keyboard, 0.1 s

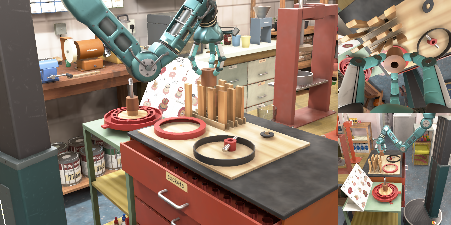R 122 270 1239, 1 100 -1, -34 0 -94, 45, tips 0 -31 152, 27 15 152, -27 16 152. Base. Camera 481, -1 32 95, 100 4 0

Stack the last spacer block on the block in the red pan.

> a17 w16 q2 x15
